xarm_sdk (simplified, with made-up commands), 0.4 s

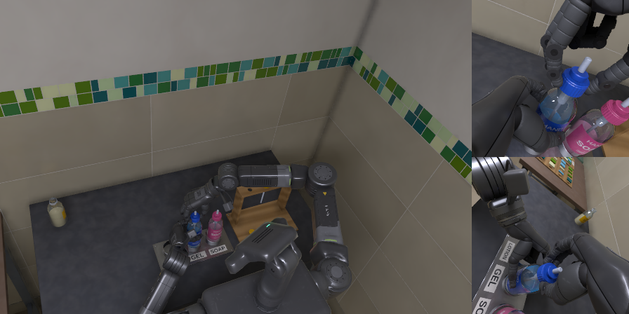R 449 6 188, 2 -2 -100, 18 98 -2, 26, tips 13 25 124, 24 65 125, 6 66 125, -10 43 56, -22 42 50. L 451 3 101, 29 -78 -56, -93 -36 2, 47, tips 15 -14 124, 24 -75 125, 6 -77 125, -10 -43 56, -22 -41 51. Base. Camera -320 356 1382, 60 -36 -71, -39 -91 13
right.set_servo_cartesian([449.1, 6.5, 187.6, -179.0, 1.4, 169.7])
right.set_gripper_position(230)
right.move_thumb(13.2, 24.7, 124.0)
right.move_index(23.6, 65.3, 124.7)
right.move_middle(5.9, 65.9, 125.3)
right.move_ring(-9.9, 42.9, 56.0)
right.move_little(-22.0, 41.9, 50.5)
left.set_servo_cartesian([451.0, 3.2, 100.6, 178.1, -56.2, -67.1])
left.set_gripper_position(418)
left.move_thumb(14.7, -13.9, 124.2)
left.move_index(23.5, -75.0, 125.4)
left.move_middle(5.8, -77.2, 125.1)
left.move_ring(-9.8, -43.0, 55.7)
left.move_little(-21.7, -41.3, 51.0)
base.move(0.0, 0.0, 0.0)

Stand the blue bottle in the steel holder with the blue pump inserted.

right.set_servo_cartesian([449.8, 7.0, 184.5, -179.2, 1.5, 134.9])
right.set_gripper_position(100)
right.move_thumb(18.7, 57.8, 111.9)
right.move_index(21.1, 48.6, 118.9)
right.move_middle(5.7, 49.6, 118.0)
right.move_ring(-10.0, 43.1, 55.9)
right.move_little(-21.6, 41.9, 50.4)
left.set_servo_cartesian([450.8, 3.2, 101.0, 178.1, -56.3, -67.0])
left.set_gripper_position(288)
left.move_thumb(18.5, -48.9, 115.1)
left.move_index(21.6, -57.6, 121.6)
left.move_middle(5.4, -60.4, 120.3)
left.move_ring(-9.9, -43.2, 55.3)
left.move_little(-21.0, -40.5, 51.7)
